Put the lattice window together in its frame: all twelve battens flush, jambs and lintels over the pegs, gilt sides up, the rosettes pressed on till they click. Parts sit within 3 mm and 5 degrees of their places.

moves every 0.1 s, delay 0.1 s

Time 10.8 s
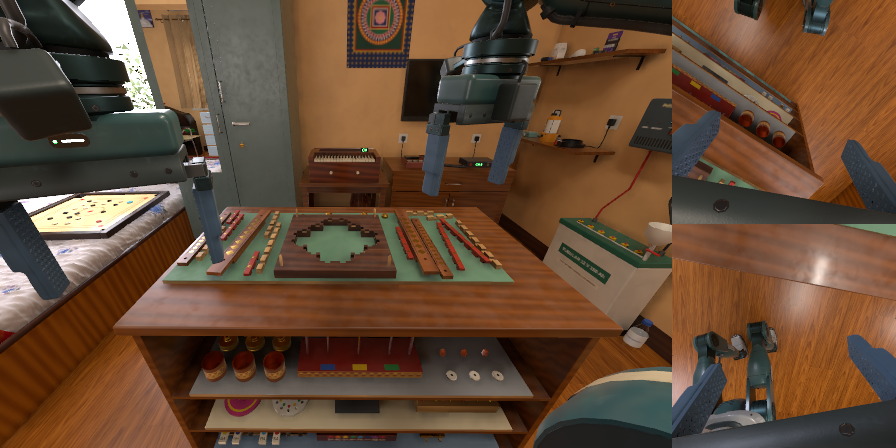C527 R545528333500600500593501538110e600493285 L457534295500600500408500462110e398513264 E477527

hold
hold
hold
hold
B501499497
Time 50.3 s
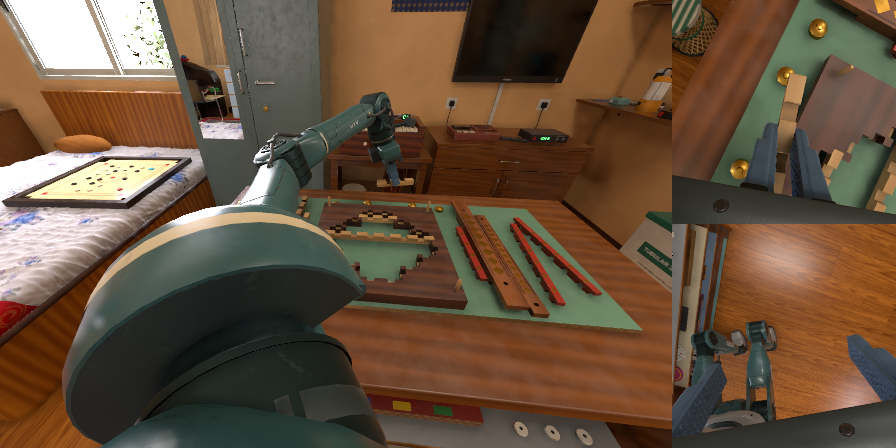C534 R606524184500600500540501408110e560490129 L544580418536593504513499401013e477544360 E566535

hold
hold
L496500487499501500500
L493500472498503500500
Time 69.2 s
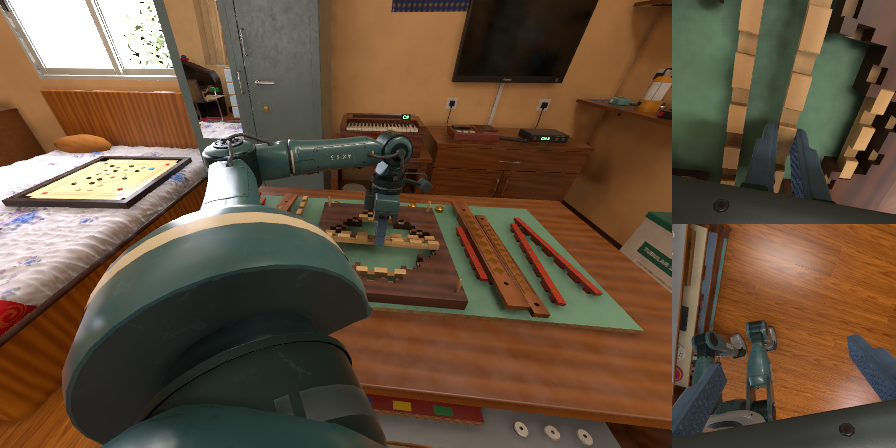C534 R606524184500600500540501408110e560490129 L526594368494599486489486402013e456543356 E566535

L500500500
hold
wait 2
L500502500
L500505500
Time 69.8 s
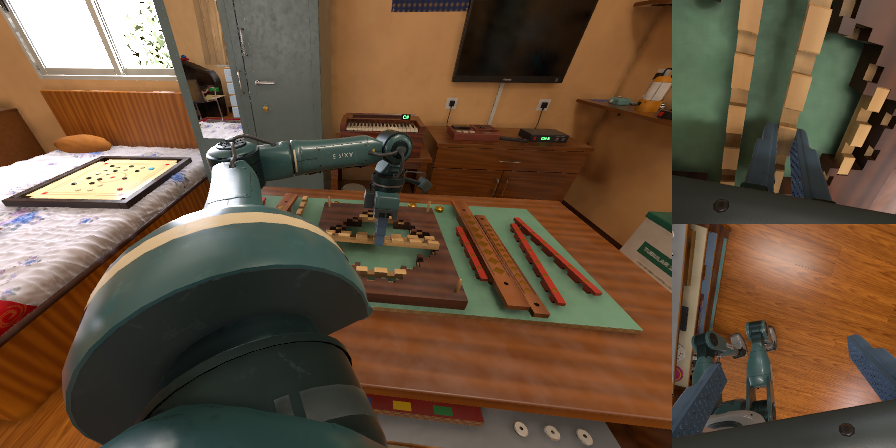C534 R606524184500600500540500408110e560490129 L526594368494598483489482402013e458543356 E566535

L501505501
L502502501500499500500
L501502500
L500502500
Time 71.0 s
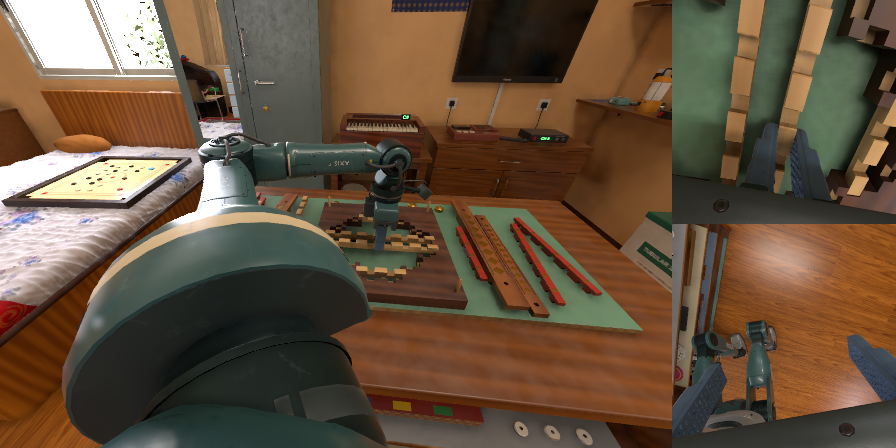C534 R606524184500600500540501408110e560490129 L526598368496600497489496401013e455542355 E566535

L499504500
hold
hold
L499502500500500501514
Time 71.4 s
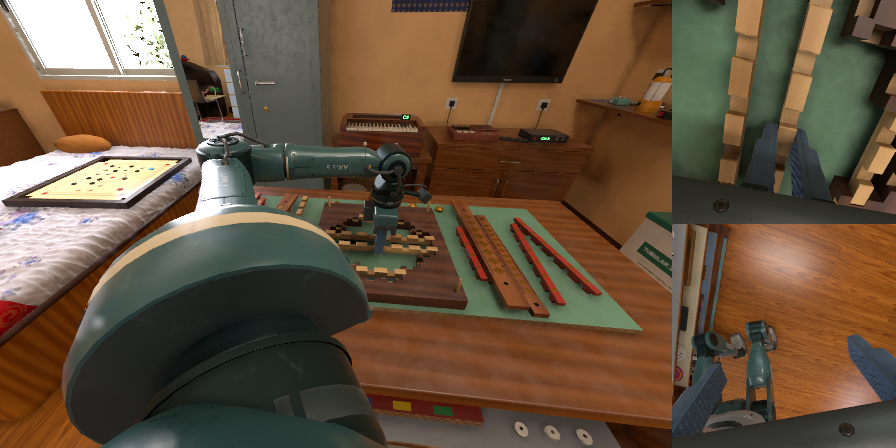C534 R606524184500600500540501408110e560490129 L526599368497600500489500401013e454541355 E566535

L499502500500500501505
L500500500
L501487500
L501472500500500500507
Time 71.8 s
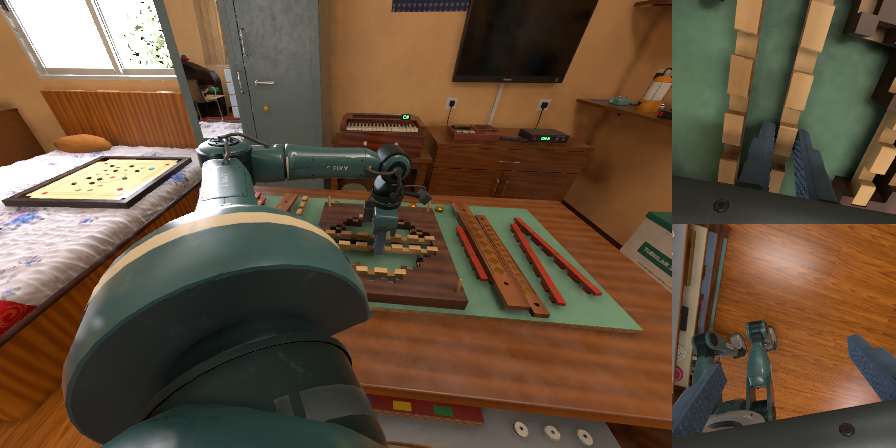C535 R606524184500600500540500408110e560490129 L526600368496600500489500401018e454542355 E566535

L496460503500497500500
L491457507500492500500
L479468517500482500500
L466485526500472500500
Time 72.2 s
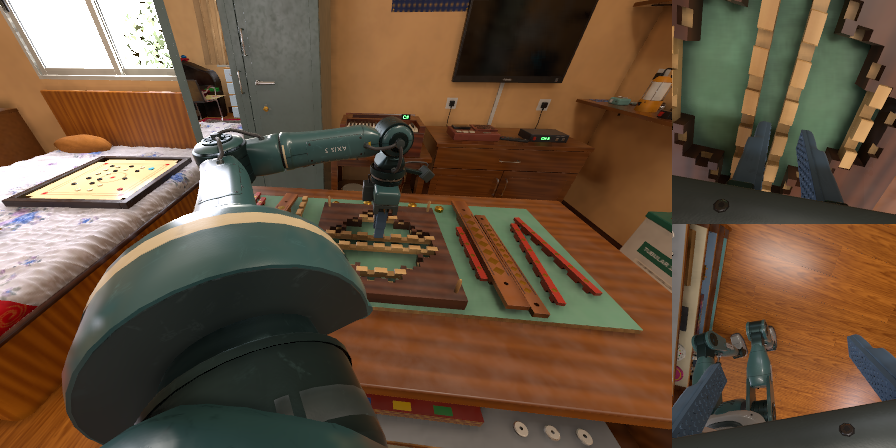C534 R606524184500600500540501408110e560490129 L524585370497600500494500400025e453540355 E566535

L459496533500465499500e473489487
L458499534500464499500
L458500534500464500500
L457501533500464500500
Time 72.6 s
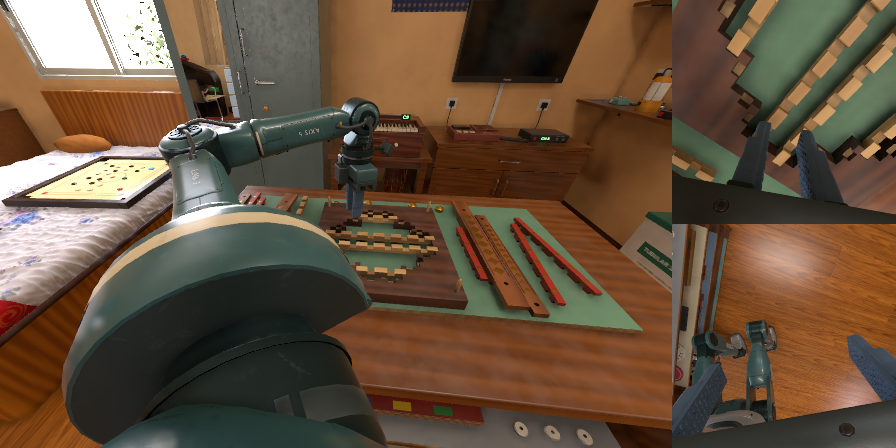C534 R606524184500600500540501408110e560490129 L509581382498600499540499408025e444536350 E566535

L457500533501464500500
L458500534501465500500
L459501534501465500500
L458501534501464500500e497501498
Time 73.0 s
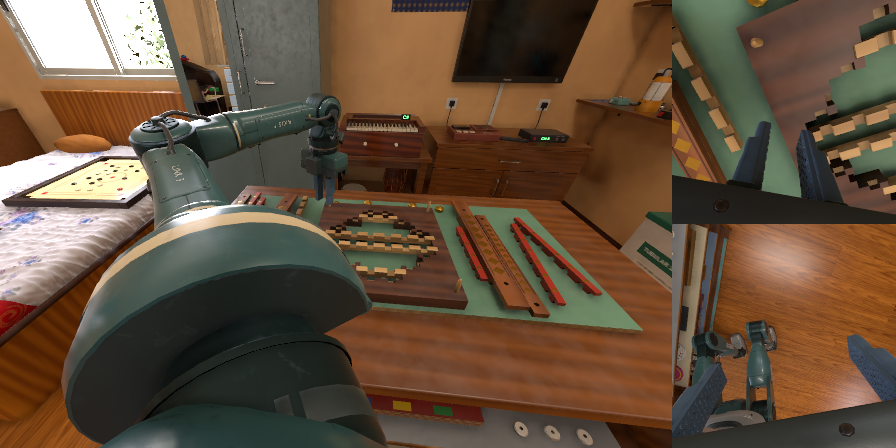C534 R606524184500600501540501408110e560490129 L491581396499600498580499441025e438532346 E566535

L463509529501468500500
L470521524501474500500
L481527515500484501500
L492527507500493501500
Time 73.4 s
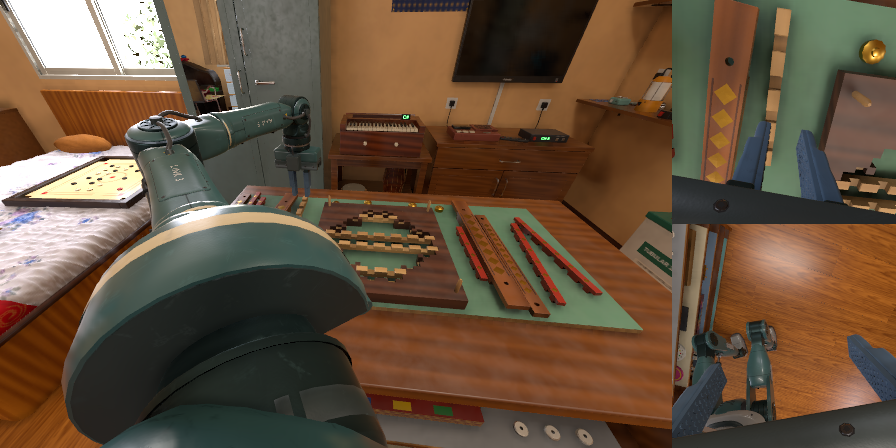C534 R606523184500600501540501408110e560490129 L476585409501600498599499484025e437532345 E566535

L499518502
L500508500
hold
hold
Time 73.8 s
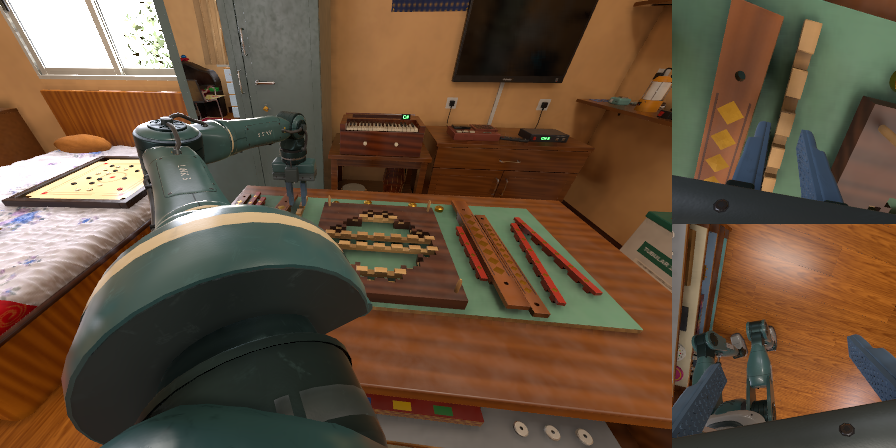C534 R606523184500600501540501408110e560490129 L474593411500600498600500490025e438533346 E566535

L501507500
L501515499500501499500
L501518499
L500515500
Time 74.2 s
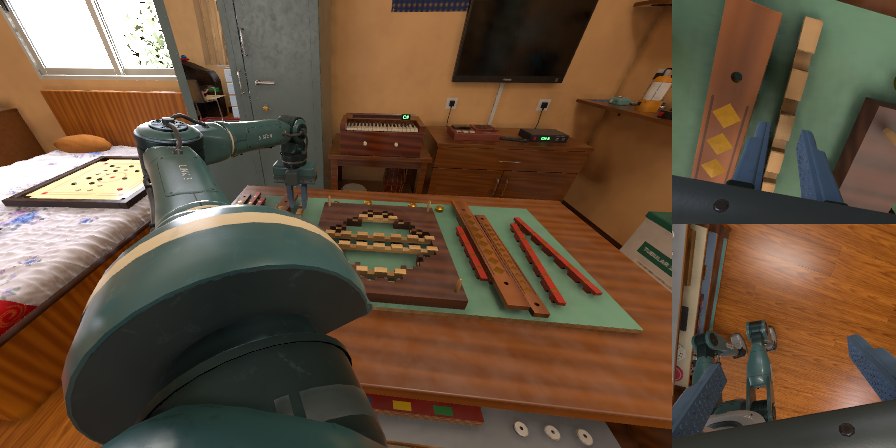C534 R606523184500600500540501408110e560490129 L474596411501600498599499489025e438533346 E566535

L500512500
L500508500
L500504500
hold
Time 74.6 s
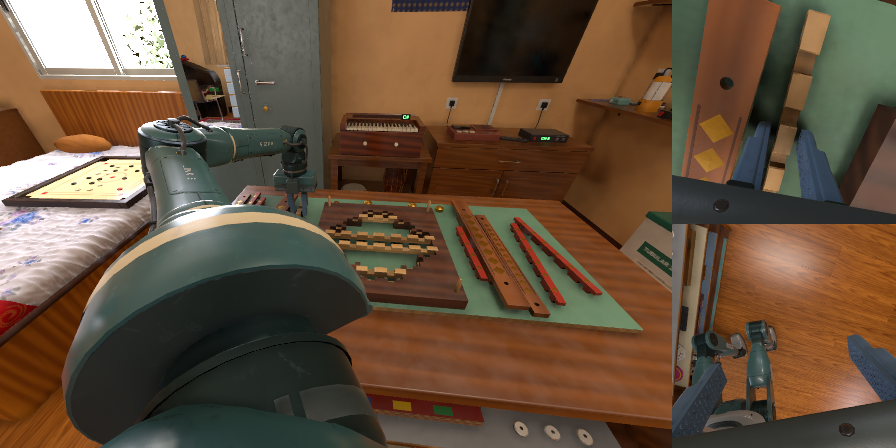C534 R606523184500600500540500408110e560490129 L474601411501600498599499489025e439533347 E566535

hold
L500500500500500500482
hold
hold
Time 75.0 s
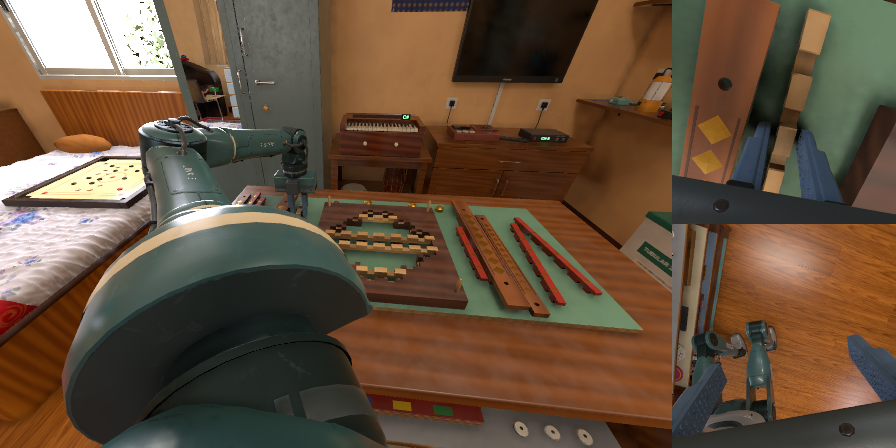C534 R606523184500600500540500408110e560490129 L474602411501600498599499489021e439533347 E566535

hold
hold
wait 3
L500485500
L500470500
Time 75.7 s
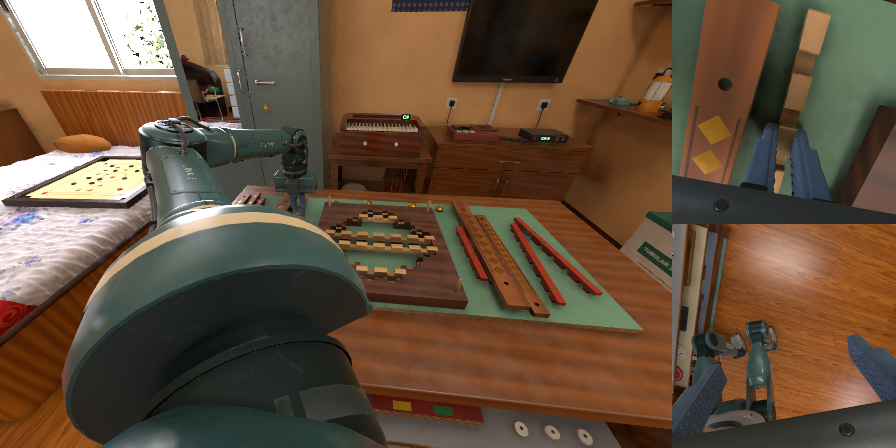C534 R606523184500600500540500408110e560490129 L474602411501600498599499489013e439533347 E566535

L500458499
L504456496500502500500e497499498
L515465486500512499500e496500498
L527477474499523497500e495499497
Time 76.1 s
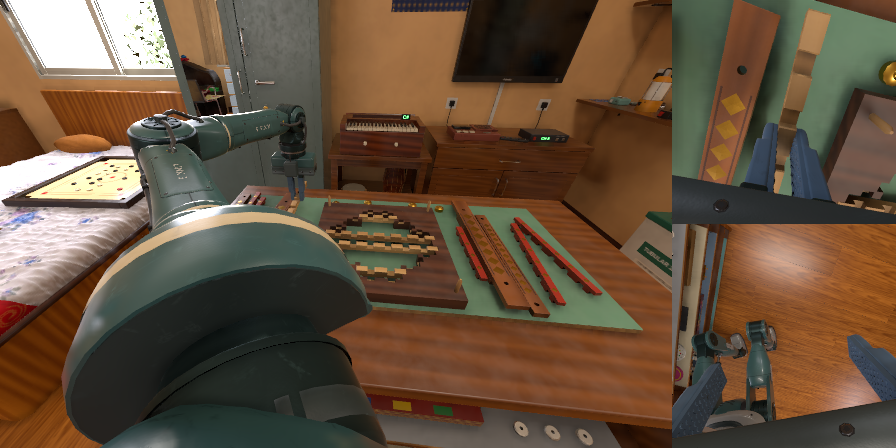C534 R606523184500600500540500408110e560490129 L474586410501600499599499488013e437532345 E566535

L535489465498530497500e495499496
L539496461498533497500e497501498
L541500459497534497500
L540500459496534497500
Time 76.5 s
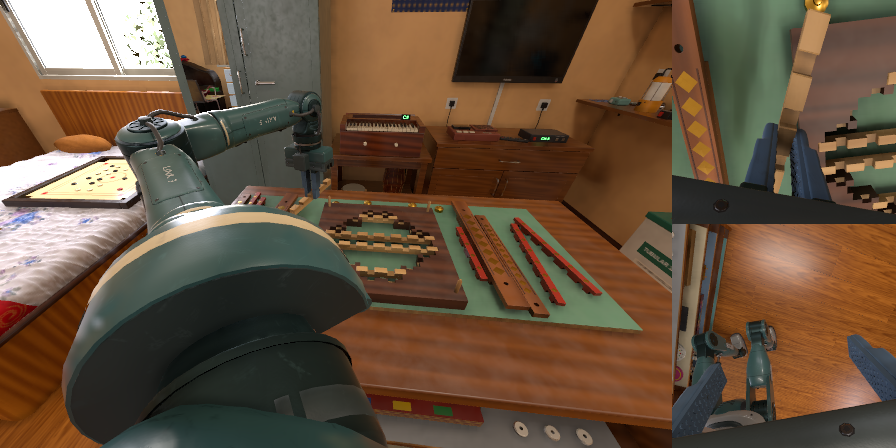C534 R606524184500600500540500408110e560490129 L487580396503600497587495450013e435532344 E566535

L540500460496535497500
L540500460496535498500
L539500460496534498500
L539500459496534499500
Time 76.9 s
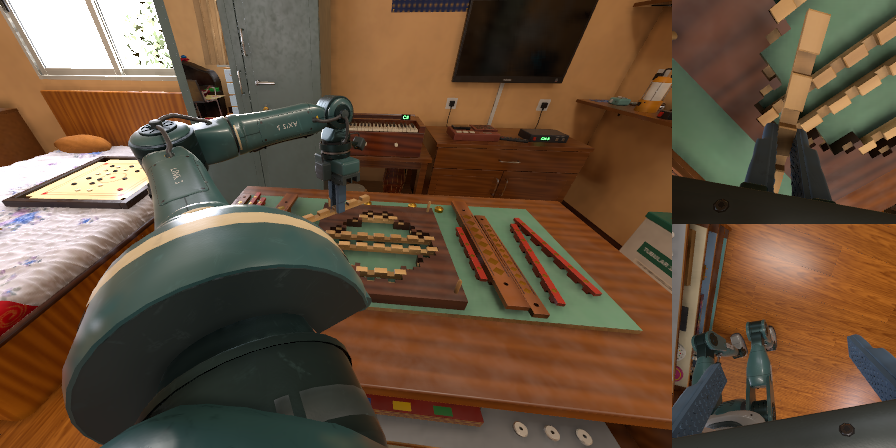C534 R606524184500600500540500408110e560490129 L504580379503599490551490415013e439534347 E566535

L538501460496533499500
L537505463496532500500
L528517471496525500500
L519529480497517500500
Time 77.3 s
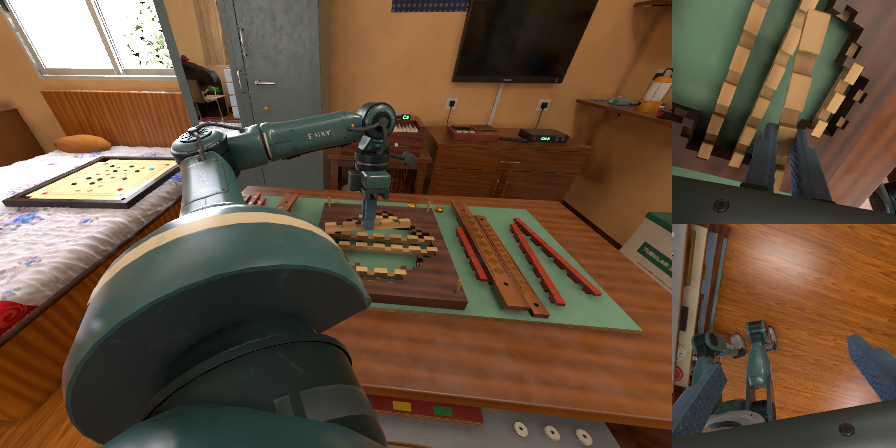C534 R606524184500600500540500408110e560490129 L520581363497599484505485401013e450539353 E566535

L509532490499508500500
L503526497
L500515500
L499505500500500500500
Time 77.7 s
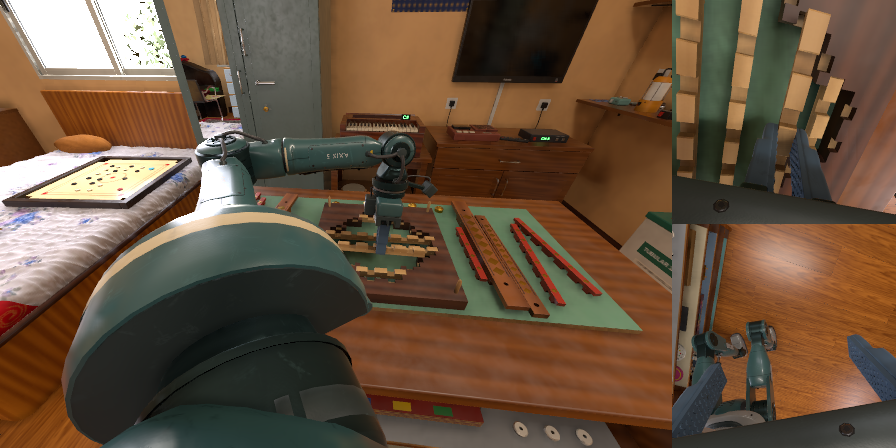C535 R606524184500600500540500408110e560490129 L525593357494598483490482402013e454541355 E566535

L500500500
hold
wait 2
L500501501
L500504501
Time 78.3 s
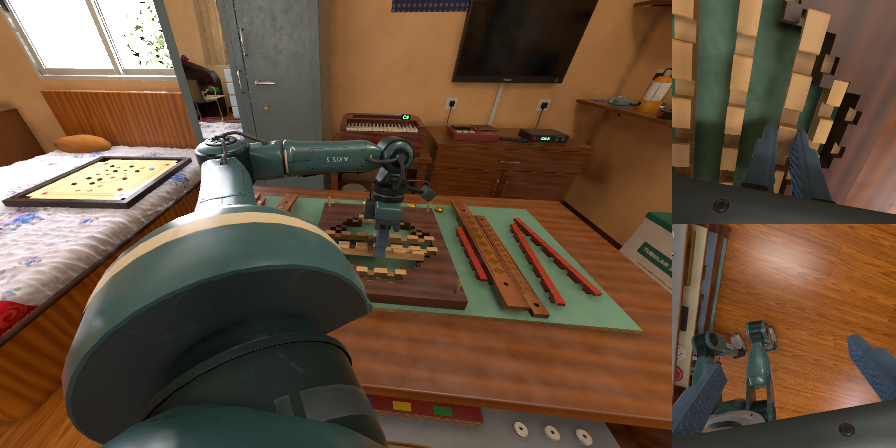C534 R606524184500600500540500408110e560490129 L525594357494598483490482402013e454541355 E566535

L500505501
L501503501500499500500
L502502501
L501502500
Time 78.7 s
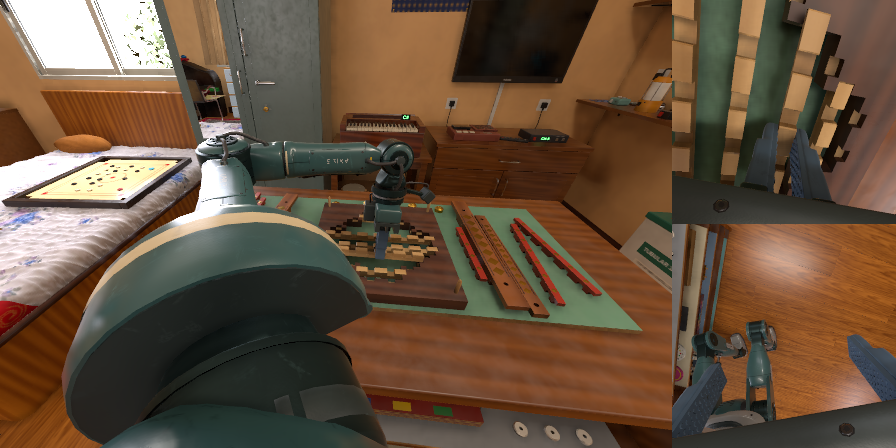C534 R606524184500600500540501408110e560490129 L525595358494598483490482402013e454541355 E566535

L500502501
L500502501502500499500
L500503501504501499500
L499504501508500499500
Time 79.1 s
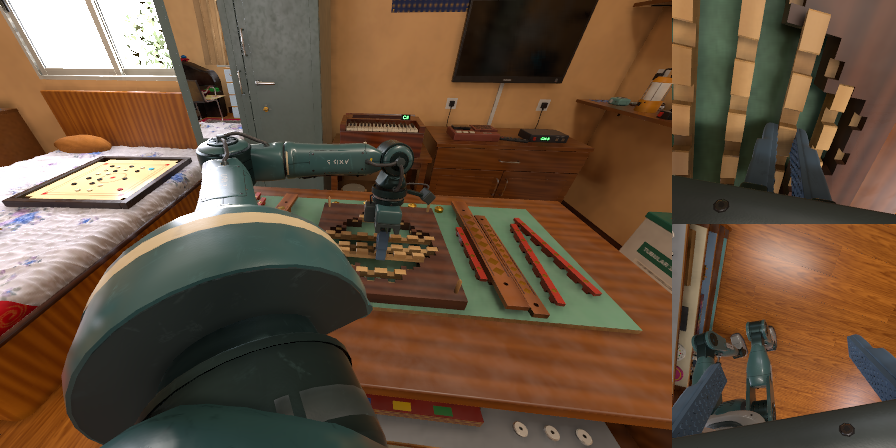C534 R606524184500600500540501408110e560490129 L525596358495598483489483402013e454541355 E566535

L499504500509500498500
L500505500508500498500
L500506500507500499500
L500506500505500499500
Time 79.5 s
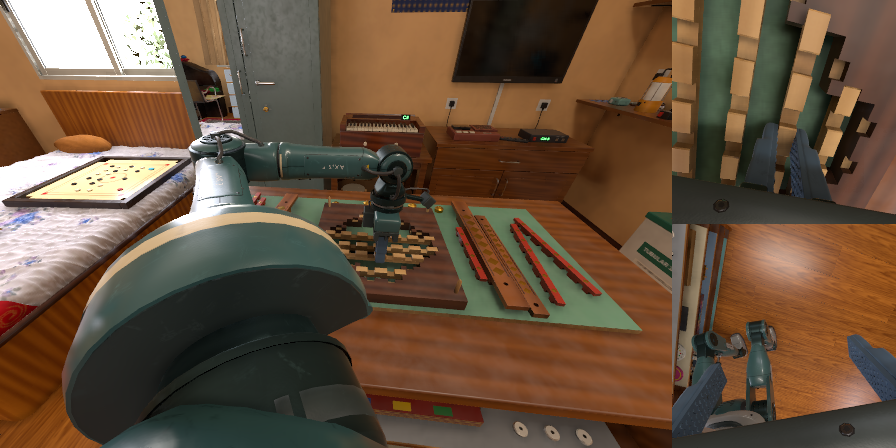C534 R606524184500600500540501408110e560490129 L525598358497600495489495401013e452540354 E566535

L499505500
L500503500501500500500
hold
hold
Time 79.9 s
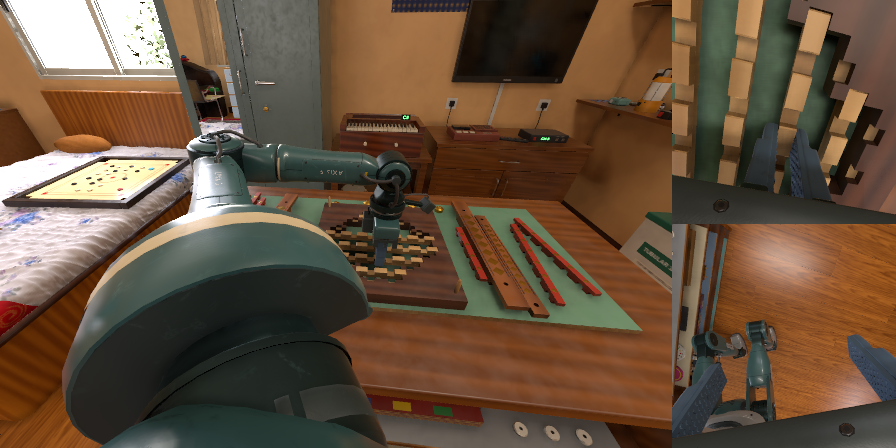C534 R606524184500600500540501408110e560490129 L525600358498600500489500401013e452540354 E566535

L500501500500500500514
L500501500500500500505
hold
L500491500
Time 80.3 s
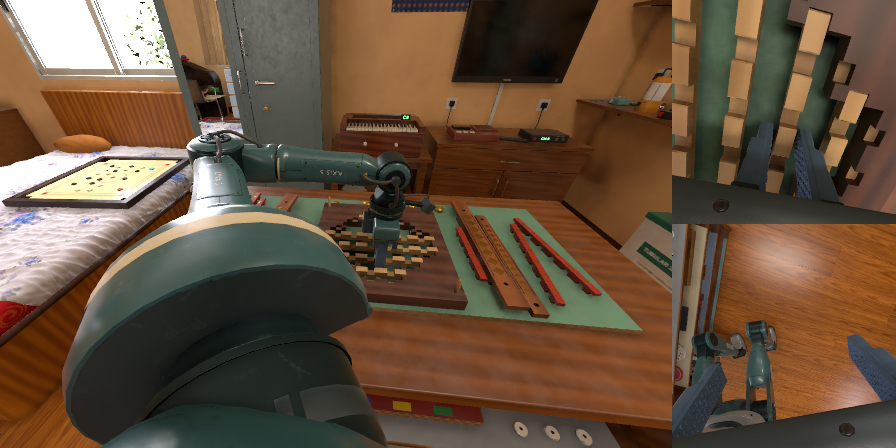C534 R606524184500600500540500408110e560490129 L525600358498600500489500401025e451540354 E566535

L500477500500500501493
L497464501500499501500
L494457502500497500500
L478465504500490501500e484494493
